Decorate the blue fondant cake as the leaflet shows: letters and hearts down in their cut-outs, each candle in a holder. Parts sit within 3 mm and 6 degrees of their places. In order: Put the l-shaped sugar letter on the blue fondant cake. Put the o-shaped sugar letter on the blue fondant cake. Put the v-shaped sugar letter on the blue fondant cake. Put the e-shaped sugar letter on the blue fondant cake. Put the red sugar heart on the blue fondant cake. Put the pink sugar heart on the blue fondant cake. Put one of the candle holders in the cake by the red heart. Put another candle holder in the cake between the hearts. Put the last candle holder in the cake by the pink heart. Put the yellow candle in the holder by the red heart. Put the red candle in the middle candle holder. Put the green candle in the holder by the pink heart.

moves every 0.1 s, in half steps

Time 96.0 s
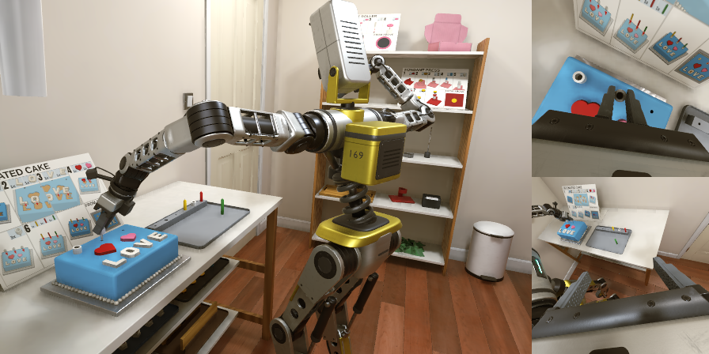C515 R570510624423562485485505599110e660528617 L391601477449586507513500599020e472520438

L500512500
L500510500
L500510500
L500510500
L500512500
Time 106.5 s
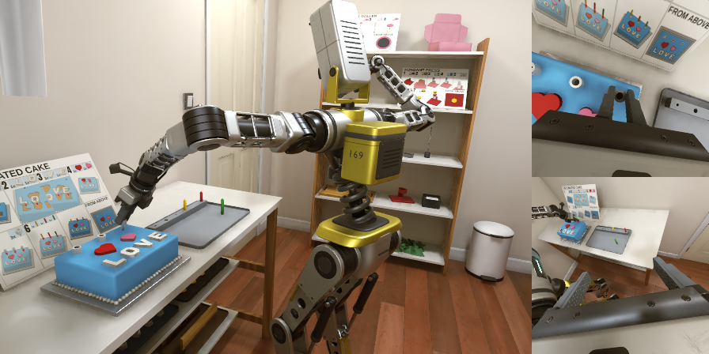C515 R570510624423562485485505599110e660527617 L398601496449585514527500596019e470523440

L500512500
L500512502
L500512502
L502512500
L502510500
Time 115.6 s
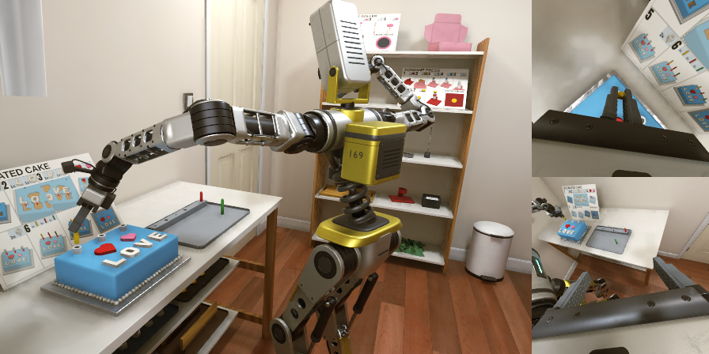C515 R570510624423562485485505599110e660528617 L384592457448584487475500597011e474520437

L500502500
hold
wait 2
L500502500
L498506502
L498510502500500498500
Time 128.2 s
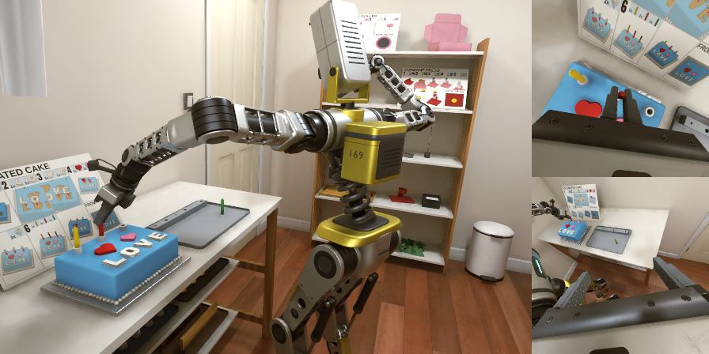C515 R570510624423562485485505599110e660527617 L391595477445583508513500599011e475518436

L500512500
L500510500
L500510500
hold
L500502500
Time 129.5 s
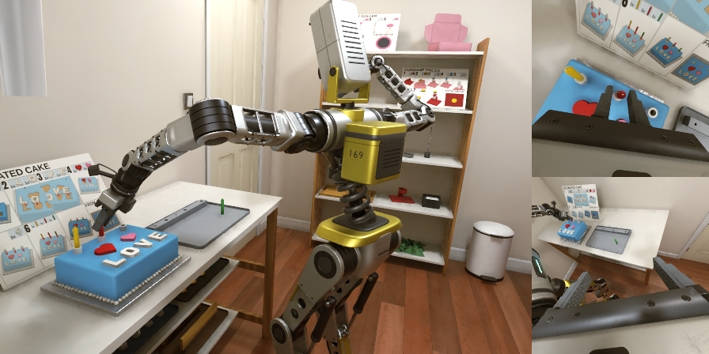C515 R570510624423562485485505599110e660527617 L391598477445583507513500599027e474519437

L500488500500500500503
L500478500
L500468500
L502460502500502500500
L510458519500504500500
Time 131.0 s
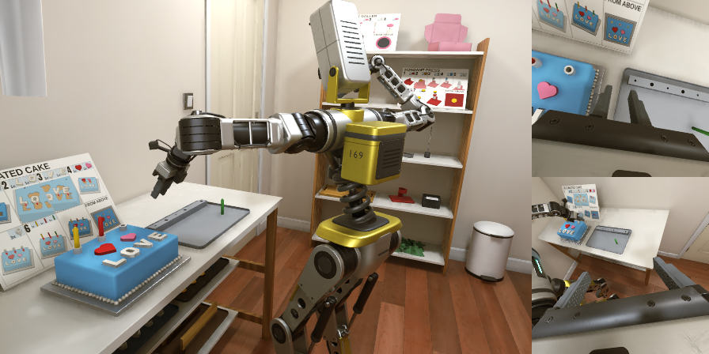C515 R570510624423562485485505599110e660527617 L420588523450585520537500593030e466527443

L558514592500512498500
L558516592500514498500
L557516590498514500500
L557516590498514500500
L556518592500514498500e470554582
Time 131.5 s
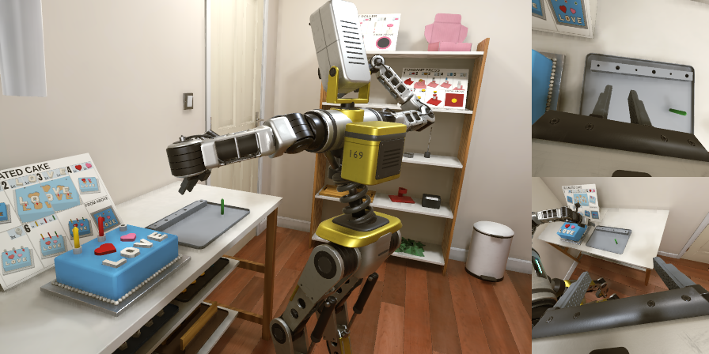C515 R570510624423562485485505599110e660527617 L436593549454585525548500587030e455544461

L557520590500514498500e477548587
L557520590500514500500e485548591
L557522590500512500500
L557524588500512500500
L555526587498514498500
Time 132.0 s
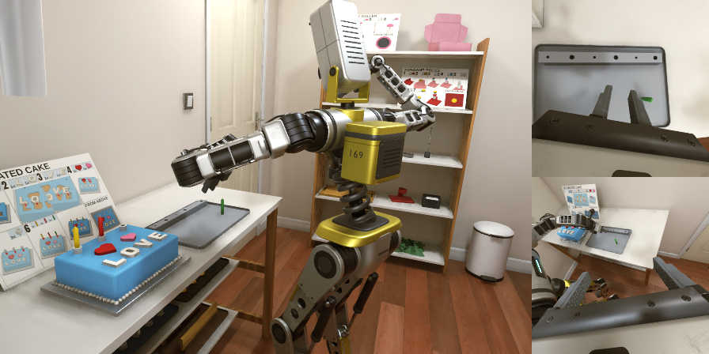C515 R570510624423562485485505599110e660527617 L451599574458586530559500581030e452557486

L554528585498514498500
L546528571500514500500
L536528555500514500500
L522526533500510498500
L509522516500506498500
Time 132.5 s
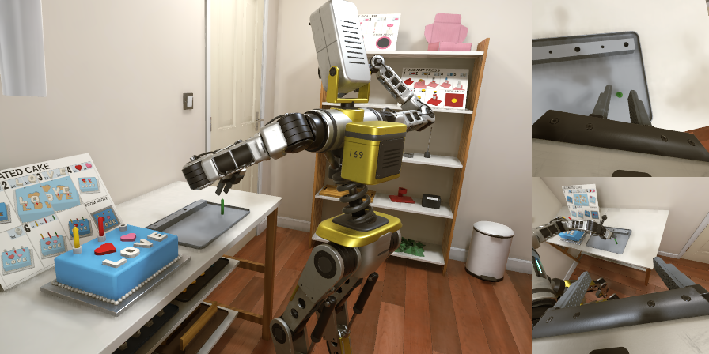C515 R570510624423562485485505599110e660527617 L461607589463587534568500574030e455564503

L503514505502504500500
L502508500
hold
hold
hold
L500510500
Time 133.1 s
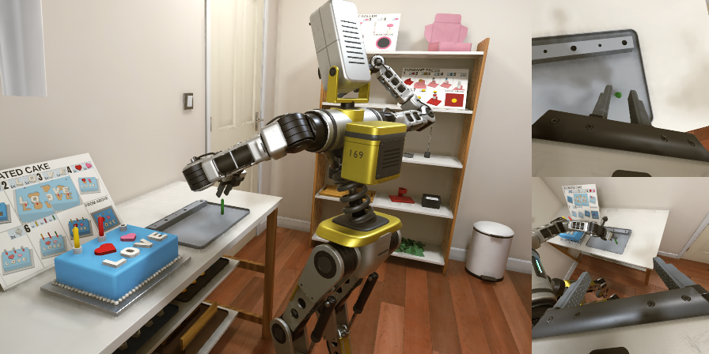C515 R570510624423562485485505599110e660527617 L461608589463586535569500573030e456565503

L500522500498500500500
L500536500
L500544502
L500540500
L500526500
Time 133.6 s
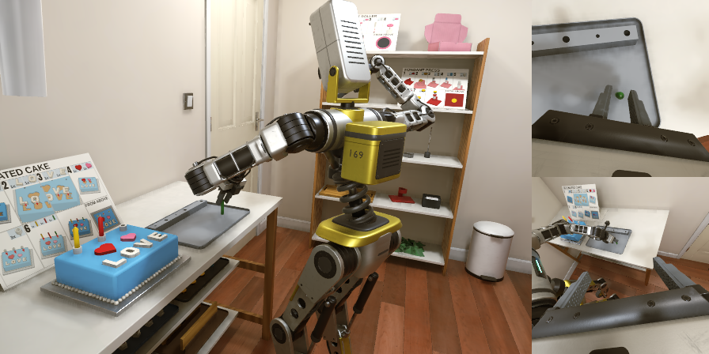C515 R570510624423562485485505599110e660527617 L461618590463587534569500573030e457569503

L500512500
hold
hold
hold
L500500500500498500470
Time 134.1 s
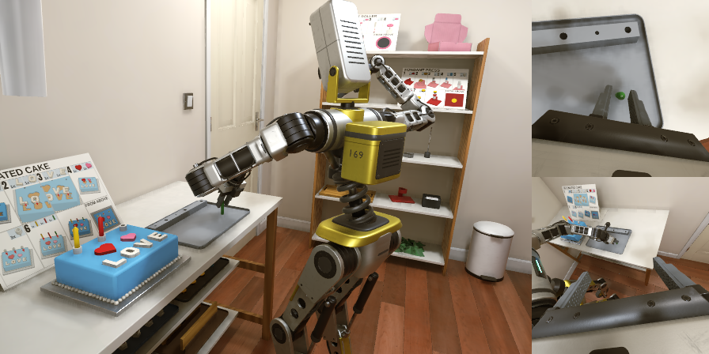C515 R570510624423562485485505599110e660527617 L461619590463587534568500573025e458569503

hold
hold
hold
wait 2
L500486500e492488500
L498472498
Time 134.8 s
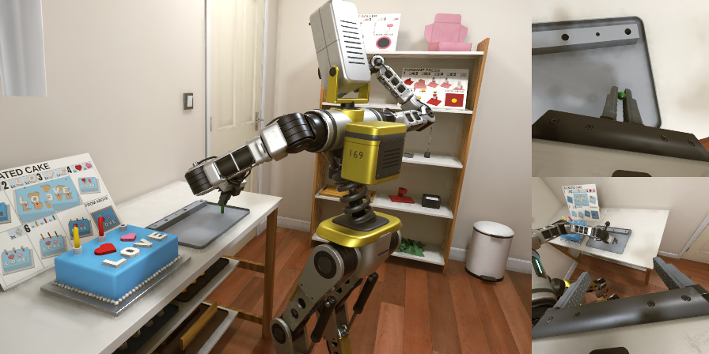C515 R570510624423562485485505599110e660527617 L461617590463586534568500573011e457568503

L487464483500496500500
L477460464500492500500
L463458445500488500500
L451462430500484500500
L445466421500482498500
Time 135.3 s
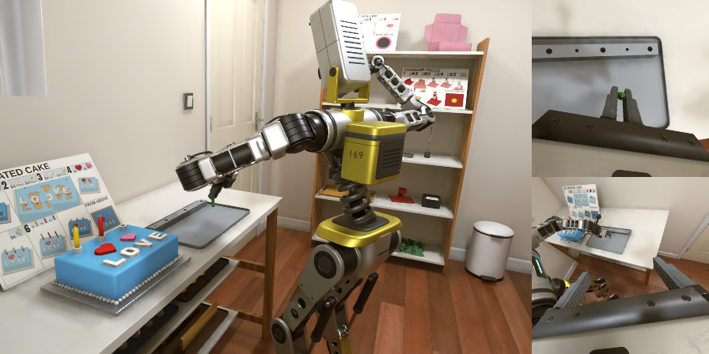C515 R570510624423562485485505599110e660527617 L452606576460586530560500580011e453562492

L446468419498482500500
L446472419498482500500
L444474419500482500500
L444474419500484500500
L444476419500484500500
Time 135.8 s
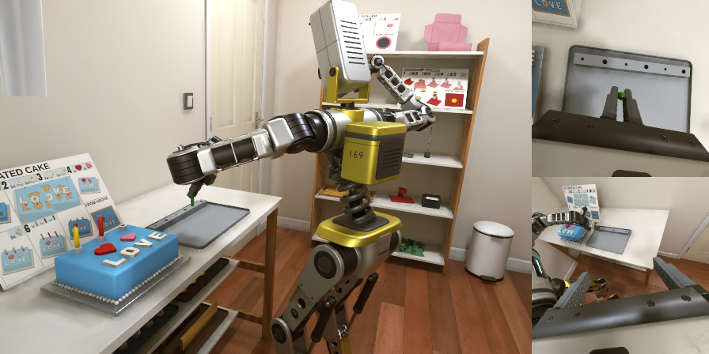C515 R570510624423562485485505599110e660527617 L436599553456587523546500589011e453551470

L444478417500482500500
L444478417498482500500
L444478419498484500500
L444482419500484500500
L444482417500482500500
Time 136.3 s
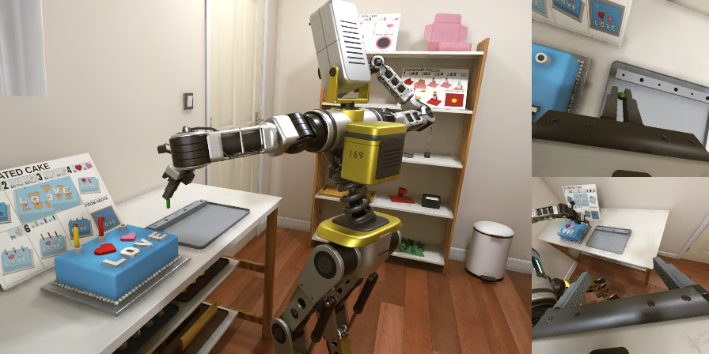C515 R570510624423562485485505599110e660527617 L421593530453587515531500595011e459537452

L444482417500482500500
L444484417500482500500
L442486416500482500500
L442490416500484500500
L446494417498484502500e521480480
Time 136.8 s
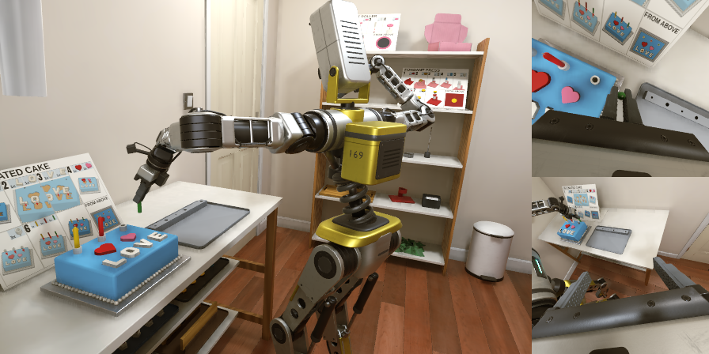C515 R570510624423562485485505599110e660527617 L405589506451587507514500599011e467525442

L454500429498482502500
L463506445500482500500
L477514464500486500500
L489516483500492500500
L497512495500496500500
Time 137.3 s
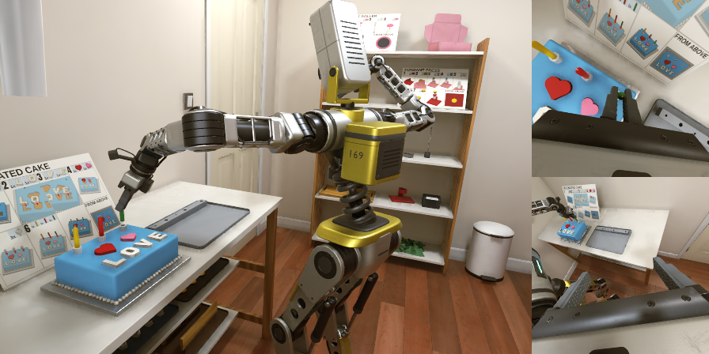C515 R570510624423562485485505599110e660528617 L398592495450587501502500600011e469524441

L500508500
hold
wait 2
L500502500
L502506500
L502510500
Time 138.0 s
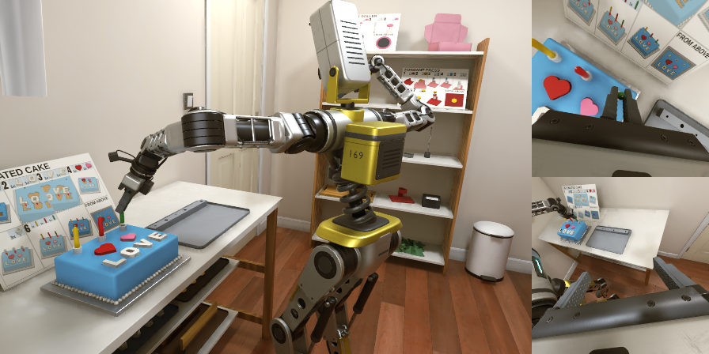C515 R570510624423562485485505599110e660528617 L398593495450587501502500600011e468525441

L502512500
L500512500
L500510500
L500510500
L500510500
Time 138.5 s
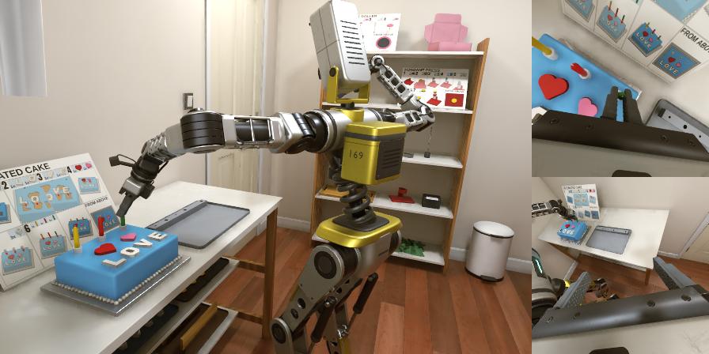C515 R570510624423562485485505599110e660528617 L398596496450587501502500600011e468525442

L500510500
L500508500
hold
hold
L500502500500500500516
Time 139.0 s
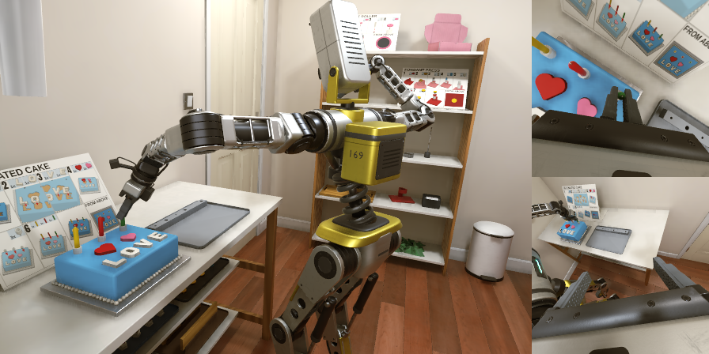C515 R570510624423562485485505599110e660528617 L398598496450587501502500600011e468526442

hold
hold
hold
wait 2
L500490500500500500540
L500480500500500500540
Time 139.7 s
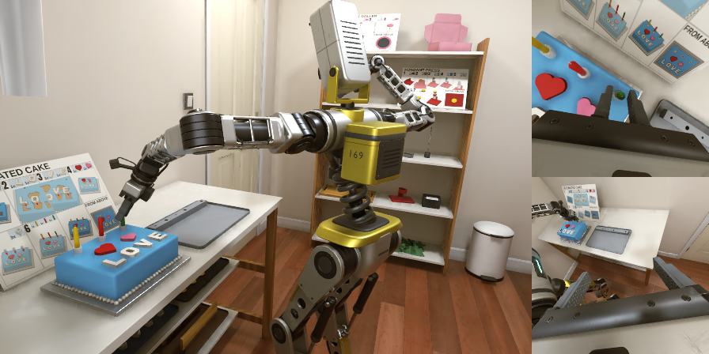C515 R570510624423562485485505599110e660528617 L398597496450587501502500600027e468525442

L500470500500500500540
L502462500500500500524
L505452503
L514444511
L533438525500504500500
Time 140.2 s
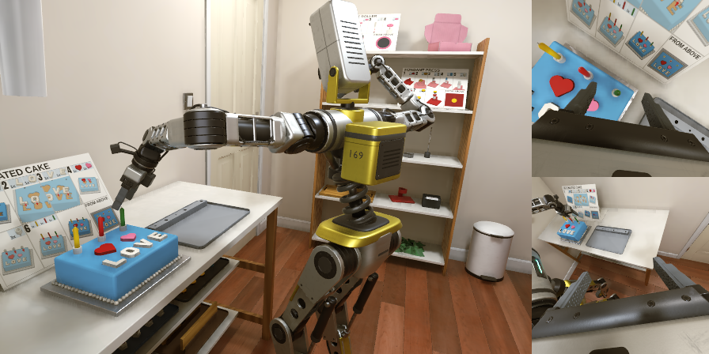C515 R570510624423562485485505599110e660528617 L400586497450587501502500600080e470523440

L551440537500508500500
L560446543500512500500
L564452546500516500500
L567458549500516500500
L571462552500516500500
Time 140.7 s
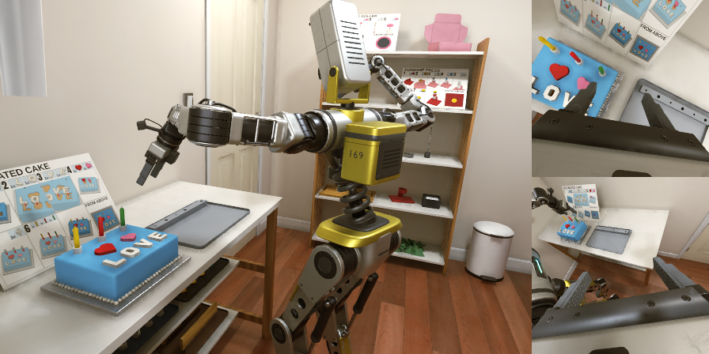C515 R570510624423562485485505599110e660528617 L416571509450586507514500599080e472521438

L572466554500516500500
L571472552500516500500
L562486546500516498500
L547498537500516498500
L532508525500514500500
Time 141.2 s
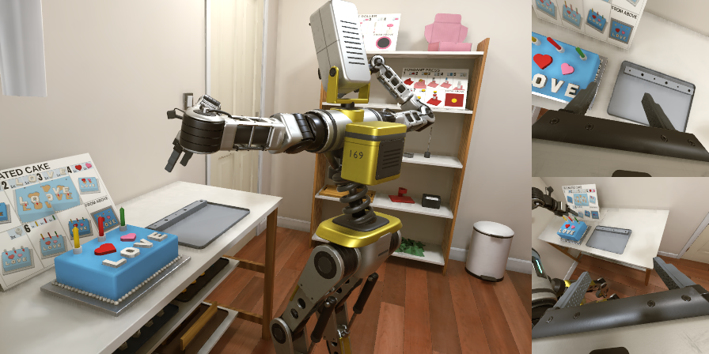C515 R570510624423562485485505599110e660528617 L434565522452586514529500596080e467525442

L518514512500508500500
L507512506500504498500
L502506502
hold
hold
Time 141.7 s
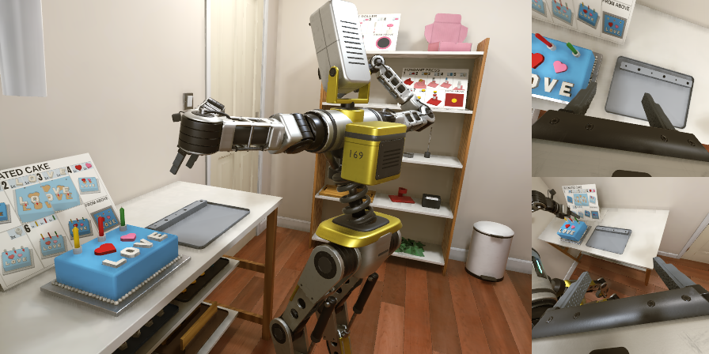C515 R570510624423562485485505599110e660528617 L437567524453587516533500594080e467526443

hold
hold
hold
hold
hold
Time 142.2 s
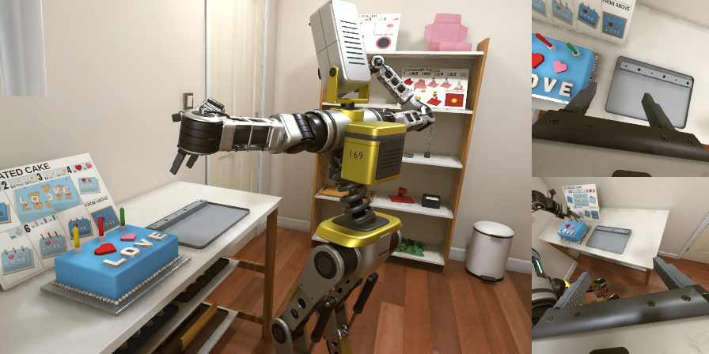C515 R570510624423562485485505599110e660528617 L436567523453587516533500594080e467526443

hold
hold
hold
hold
hold
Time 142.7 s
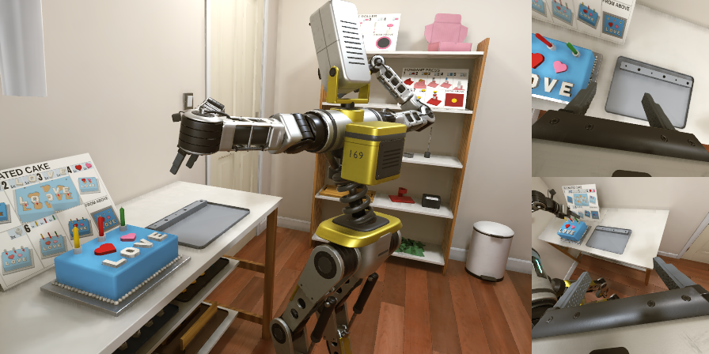C515 R570510624423562485485505599110e660528617 L436567523453587516533500594080e467526443

done
